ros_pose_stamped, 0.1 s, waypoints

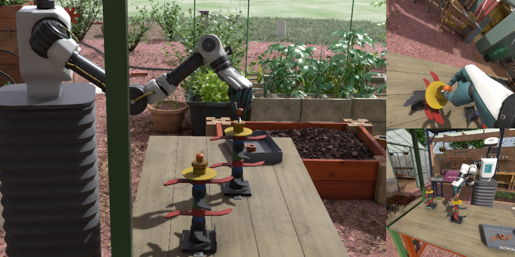R 609 -359 279, 0 -1 -100, 79 -61 0, 5, tips 16 34 124, 16 63 125, 7 45 63, -10 43 56, -22 41 51. Base. Camera 194 -2081 788, 15 94 -31, 99 -15 1
pose: {position: {x: 0.6089, y: -0.3589, z: 0.2791}, orientation: {x: 0.898, y: 0.440, z: -0.003, w: 0.002}}
gripper: {position: 0.0050}
thumb: {thumb_x: 0.0161, thumb_y: 0.0338, thumb_z: 0.1242}
index: {index_x: 0.0159, index_y: 0.0626, index_z: 0.1250}
middle: {middle_x: 0.0068, middle_y: 0.0449, middle_z: 0.0627}
ring: {ring_x: -0.0103, ring_y: 0.0428, ring_z: 0.0559}
little: {little_x: -0.0220, little_y: 0.0415, little_z: 0.0509}
base: {forward: 0.0000, left: 0.0000, turn_left: 0.000}

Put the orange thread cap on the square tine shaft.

pose: {position: {x: 0.6066, y: -0.3606, z: 0.2731}, orientation: {x: 0.898, y: 0.441, z: -0.004, w: 0.000}}
gripper: {position: 0.0000}
thumb: {thumb_x: 0.0172, thumb_y: 0.0437, thumb_z: 0.1212}
index: {index_x: 0.0163, index_y: 0.0540, index_z: 0.1227}
middle: {middle_x: 0.0068, middle_y: 0.0449, middle_z: 0.0626}
ring: {ring_x: -0.0107, ring_y: 0.0422, ring_z: 0.0557}
little: {little_x: -0.0216, little_y: 0.0415, little_z: 0.0508}
base: {forward: 0.0000, left: 0.0002, turn_left: 0.000}
